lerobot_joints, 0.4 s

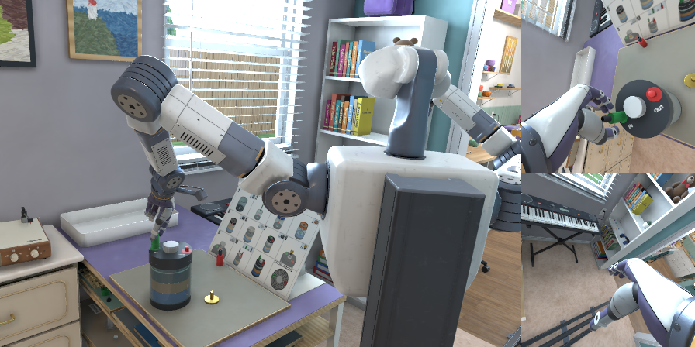R joints 94 35 -56 92 -116 103 -134, 606 -179 490, 0 0 -100, 100 0 0, 96, tips 15 -12 123, 21 106 124, 4 106 125, -13 107 122, -28 104 102. L joints 17 127 -57 123 60 -22 39, 327 573 221, -15 30 -94, -99 -6 14, 35, tips 15 -22 125, 24 -72 125, 7 -72 125, -10 -40 66, -21 -39 60. Torso joints 744. Camera -760 261 710, 97 2 -26, 4 -100 7
{"right_j1.pos": 94.2, "right_j2.pos": 35.3, "right_j3.pos": -56.3, "right_j4.pos": 92.4, "right_j5.pos": -116.3, "right_j6.pos": 103.0, "right_j7.pos": -133.8, "right_grip.pos": 100, "right_thumb_x.pos": 14.9, "right_thumb_y.pos": -12.0, "right_thumb_z.pos": 123.1, "right_index_x.pos": 21.1, "right_index_y.pos": 105.6, "right_index_z.pos": 124.2, "right_middle_x.pos": 3.9, "right_middle_y.pos": 106.3, "right_middle_z.pos": 125.3, "right_ring_x.pos": -12.5, "right_ring_y.pos": 106.7, "right_ring_z.pos": 121.6, "right_little_x.pos": -28.1, "right_little_y.pos": 104.4, "right_little_z.pos": 102.2, "left_j1.pos": 17.4, "left_j2.pos": 126.7, "left_j3.pos": -57.4, "left_j4.pos": 122.7, "left_j5.pos": 59.7, "left_j6.pos": -21.7, "left_j7.pos": 39.2, "left_grip.pos": 37, "left_thumb_x.pos": 15.0, "left_thumb_y.pos": -21.9, "left_thumb_z.pos": 124.7, "left_index_x.pos": 23.7, "left_index_y.pos": -72.0, "left_index_z.pos": 125.1, "left_middle_x.pos": 6.8, "left_middle_y.pos": -72.2, "left_middle_z.pos": 125.3, "left_ring_x.pos": -9.8, "left_ring_y.pos": -40.0, "left_ring_z.pos": 66.2, "left_little_x.pos": -21.4, "left_little_y.pos": -38.7, "left_little_z.pos": 60.0, "t1.pos": 743.8}

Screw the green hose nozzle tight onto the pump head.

{"right_j1.pos": 94.2, "right_j2.pos": 35.3, "right_j3.pos": -56.4, "right_j4.pos": 92.6, "right_j5.pos": -116.4, "right_j6.pos": 103.0, "right_j7.pos": -133.7, "right_grip.pos": 100, "right_thumb_x.pos": 14.9, "right_thumb_y.pos": -12.0, "right_thumb_z.pos": 123.1, "right_index_x.pos": 21.1, "right_index_y.pos": 105.6, "right_index_z.pos": 124.2, "right_middle_x.pos": 3.9, "right_middle_y.pos": 106.3, "right_middle_z.pos": 125.3, "right_ring_x.pos": -12.6, "right_ring_y.pos": 106.7, "right_ring_z.pos": 121.6, "right_little_x.pos": -28.1, "right_little_y.pos": 104.3, "right_little_z.pos": 102.2, "left_j1.pos": 16.6, "left_j2.pos": 117.2, "left_j3.pos": -44.5, "left_j4.pos": 118.1, "left_j5.pos": 70.8, "left_j6.pos": -58.6, "left_j7.pos": 78.5, "left_grip.pos": 37, "left_thumb_x.pos": 14.9, "left_thumb_y.pos": -22.0, "left_thumb_z.pos": 124.7, "left_index_x.pos": 23.7, "left_index_y.pos": -72.1, "left_index_z.pos": 125.1, "left_middle_x.pos": 6.8, "left_middle_y.pos": -72.2, "left_middle_z.pos": 125.3, "left_ring_x.pos": -9.9, "left_ring_y.pos": -40.0, "left_ring_z.pos": 66.3, "left_little_x.pos": -21.2, "left_little_y.pos": -38.6, "left_little_z.pos": 60.0, "t1.pos": 744.4}
